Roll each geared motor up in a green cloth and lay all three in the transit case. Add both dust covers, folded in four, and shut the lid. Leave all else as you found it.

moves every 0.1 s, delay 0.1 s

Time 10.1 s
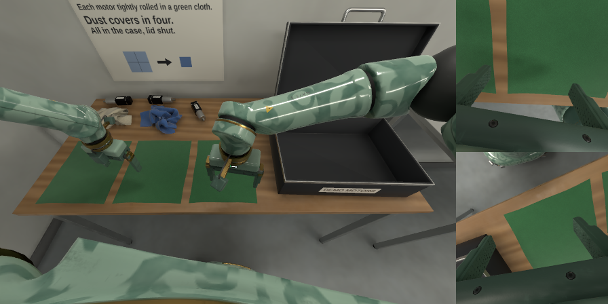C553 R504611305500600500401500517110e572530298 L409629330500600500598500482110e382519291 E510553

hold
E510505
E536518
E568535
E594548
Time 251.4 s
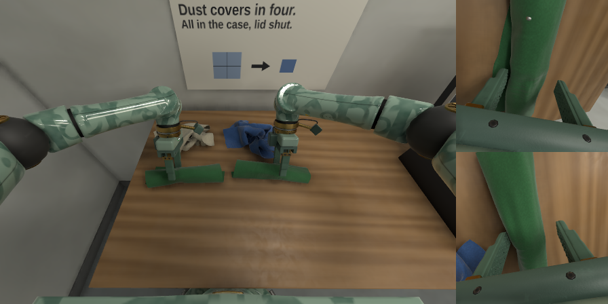C552 R542621326500591459499459409066e592550299 L458620324499591460500460409066e406556297 E500552

R500498499516500501500 L500498499516500500500
R500498499516500501500 L500497499516500500500
R500498499516500500500 L500497499516500500500
R500499498517500500500 L500499498517500499500
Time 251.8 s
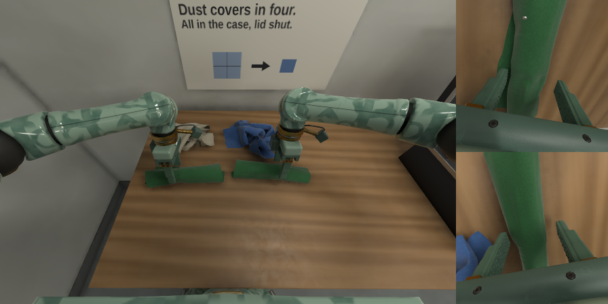C552 R542620325500598482500482402066e600549295 L458619324499598482500482402066e399555293 E500552

R501500497518500500500 L500501497518501499500
R501501496519500500500 L500501496519501500500
R500501496519500500500 L500501496519500501500
R500501497519500500500 L500501496519500500500
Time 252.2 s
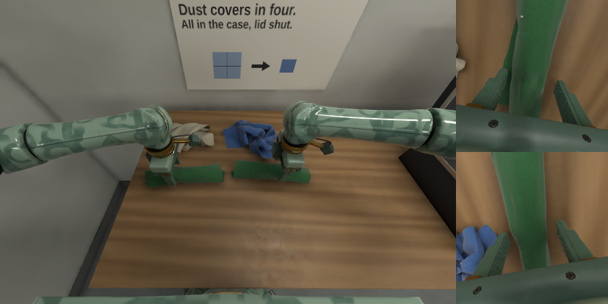C552 R542620325500600509500509400066e607549290 L458619323500600509499509400066e392557288 E500552

R500500497519500500500 L500500497519500500500
R500501498517500500500 L500501498517500500500
R500503499515500500500 L500503499514500500500
R500504500513500500500 L500504500513500500500
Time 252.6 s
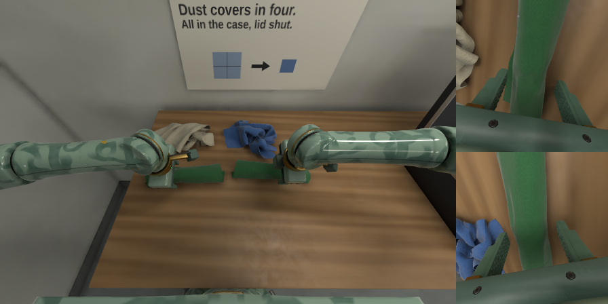C552 R542620324500594535499535406066e611552286 L458619322500593536500536407066e388560284 E500552

R500503500512500500500 L500504499512500500500
R500502499508500500500 L500502499508500500500
hold
hold
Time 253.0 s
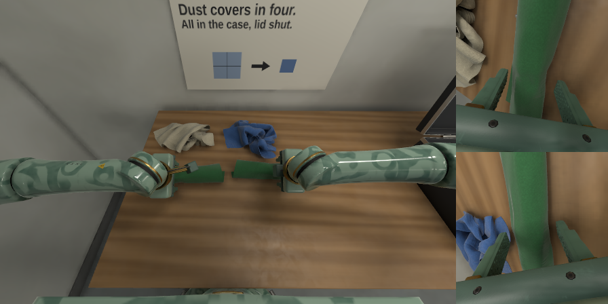C552 R542622323499587550499550413066e612557284 L458621322500586550500550414066e387564281 E500552

R500495499497500499500 L500501501
R500489497493500499500 L499502502500500500493
R499486496492499500500 L499504504
R500487495492499500500 L500506504
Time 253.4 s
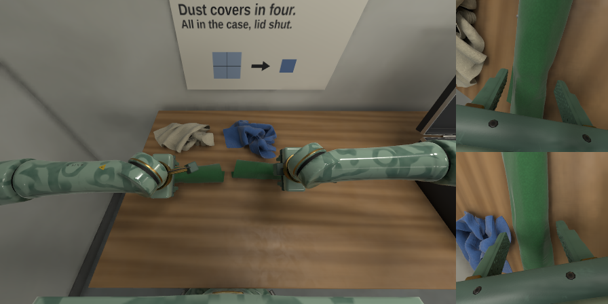C552 R542619323500588547500547412066e612555285 L458621322500586551500551414065e387564281 E500552

R500487495491500500500 L500505503500501500493
R499488497491500499503 L500503502
R496493499492500499500 L500502501500500500493
R494499502492501500500
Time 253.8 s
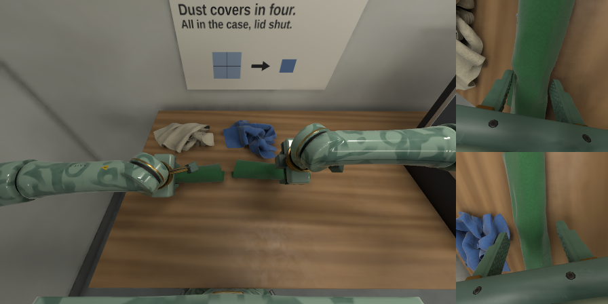C552 R542614321500594535501535406070e611549287 L458623324500586551499551414052e387565281 E500552

R493501504492502501500 L500500500500500500493
R493501504492502501500 L500500500
R494501503493502500500 L500501499500500500493
R494501503493501500500
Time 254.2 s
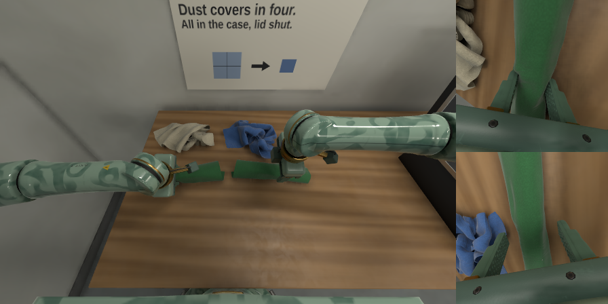C552 R539614323500597524498524403069e608548290 L458624324500586551500551414039e388565281 E500552

R493501503492501500500 L500501499
R493501503492502501503 L500501500498500501500
R493501503492502501500 L500500501492500501493
R494501504492501500500 L500498502485500500504
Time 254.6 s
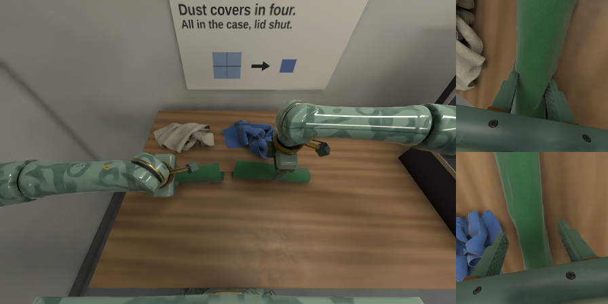C552 R537615324501599513496513401072e603547293 L458624324500586550500550414038e388565281 E500552

R493501504493501500500 L500498503482500500500
R493501503493502500500 L500497503482500500500
L500497504483500500504
L500498504483500500500
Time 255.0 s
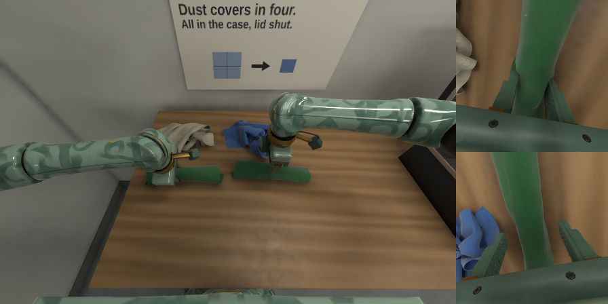C552 R534616326501600501494501400072e599547296 L458623325500596528499528404036e391561285 E500552

L500498504483500500500
R500500500 L500498504483499500500
L500499504483499500500
L500499505483500500500
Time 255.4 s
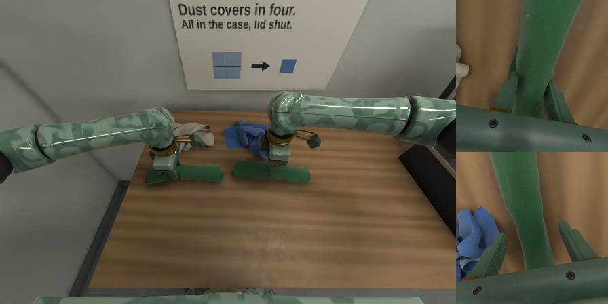C552 R533616326501600500493500400072e598547296 L458623327500600502499502400036e396558290 E500552

L500499504483500500500
L499500504483499500500
L499500504483499500500
L500500504483500500500
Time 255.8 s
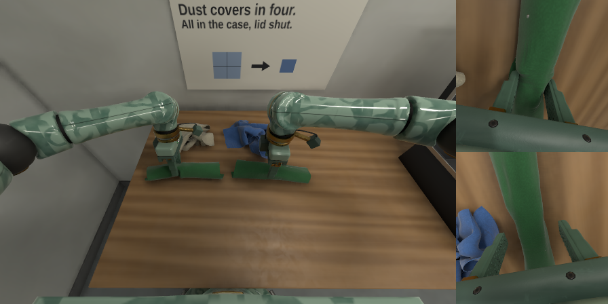C552 R533616326501600500493500400072e598547296 L458622328500597475500475403036e404556296 E500552

L500500504483500501500
L500501504483500501500
L500501504483500500500
L500500504484500500500
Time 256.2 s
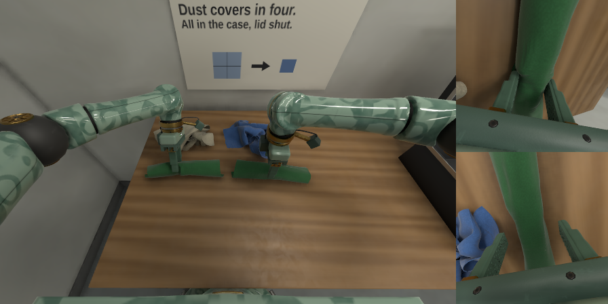C552 R533616326501600500493500400072e598547296 L458622330500586450500450414036e416557301 E500552

L500500502491500500500
L500500501498500501500
hold
hold
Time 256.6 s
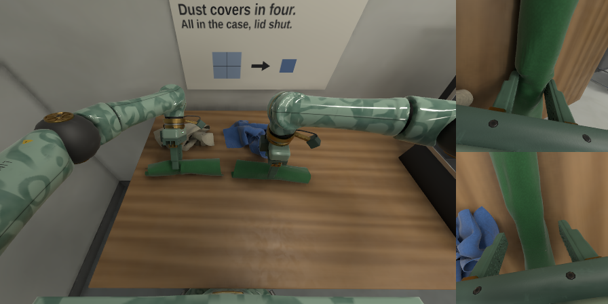C552 R533616326501600500493500400072e598547296 L458622331500578437499437422036e428558303 E500552

L500500500500500500500
hold
hold
L500499501500500500510
